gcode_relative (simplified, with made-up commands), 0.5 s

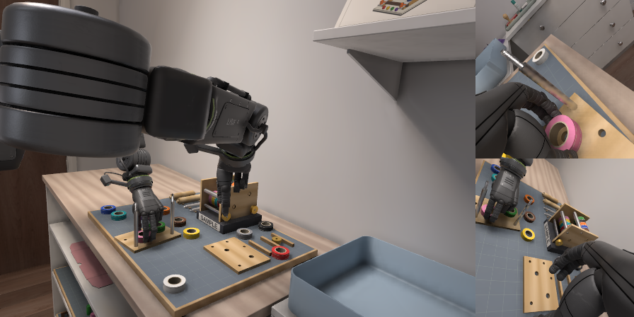R 410 -324 191, 0 0 -100, 62 79 0, 53, tips 13 6 104, 20 72 105, 5 72 105, -9 34 56, -18 33 50. L 366 -67 40, 0 0 -100, 6 100 0, 38, tips 14 -13 105, 19 -64 105, 5 -63 105, -9 -36 47, -18 -35 43. Base. Camera 19 -768 401, 67 71 -20, 73 -68 6

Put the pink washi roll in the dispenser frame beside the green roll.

T1 G91 G1 X0.0 Y0.0 Z0.0 A0.0 B0.0 C0.0 S52.6
T2 G91 G1 X0.0 Y0.0 Z0.0 A0.0 B0.0 C0.0 S45.9
T2 M100 (thumb) -0.2 12.0 0.2
T2 M100 (index) 0.4 -7.6 0.2
T2 M100 (middle) 0.0 -7.6 0.5
